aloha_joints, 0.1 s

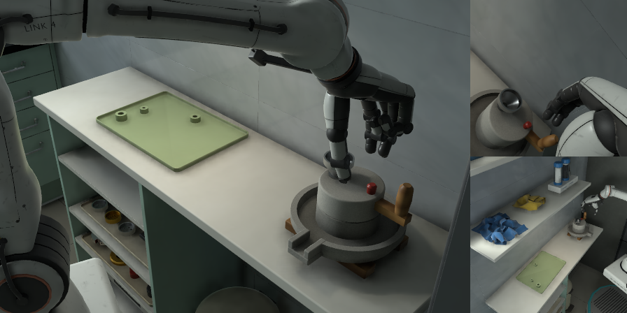R joints 11 -7 108 8 50 -61, 600 -42 241, 9 -13 -99, 92 39 3, 80, tips 21 16 177, 34 117 178, 9 117 178, -14 57 94, -30 55 85. Torso joints 452. Camera 92 -652 728, 35 77 -53, 91 -42 0
[0.195, -0.114, 1.878, 0.140, 0.878, -1.069, 0.58, 0.021, 0.016, 0.177, 0.034, 0.117, 0.178, 0.009, 0.117, 0.178, -0.014, 0.057, 0.094, -0.030, 0.055, 0.085, 0.452]

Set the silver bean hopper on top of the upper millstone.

[0.341, -0.084, 1.847, 0.210, 1.002, -1.208, 0.58, 0.022, 0.016, 0.177, 0.034, 0.117, 0.178, 0.009, 0.118, 0.178, -0.014, 0.057, 0.093, -0.030, 0.056, 0.084, 0.452]
